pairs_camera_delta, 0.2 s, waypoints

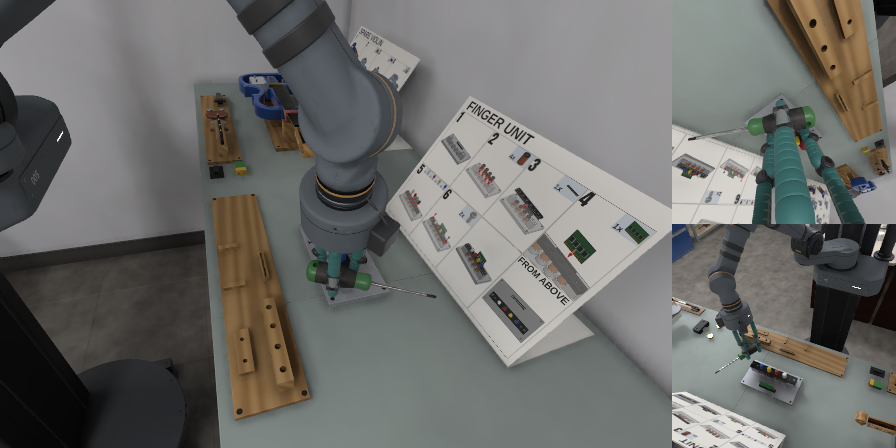R 1 75 556, -4 58 82, -94 26 -23, 44. Base. Camera 493, 8 -78 -62

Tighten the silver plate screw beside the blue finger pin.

position x=+12 y=+58 z=-23 rotation rx=-9.3 ry=-13.7 rz=-11.4 grip=-8 | base forward=+0 left=+0 turn_left=+0.0
